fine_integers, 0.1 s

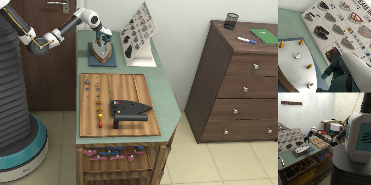R 543 -348 117, 0 0 -100, 100 -4 0, 11, tips 15 28 125, 15 65 125, 7 44 68, -10 41 61, -22 41 54. Base. Camera -467 -1517 979, 61 50 -61, 70 -70 13
54337,-34789,11742,22654,21693,-2,1133,1513,2814,12453,1526,6492,12544,686,4400,6801,-1017,4095,6053,-2212,4055,5359,0,0,0

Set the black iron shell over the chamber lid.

51462,-35546,12553,20097,24171,-96,1059,1524,2793,12457,1521,6489,12539,586,4200,7201,-1017,4095,6253,-2111,3970,5736,-3,-7,1
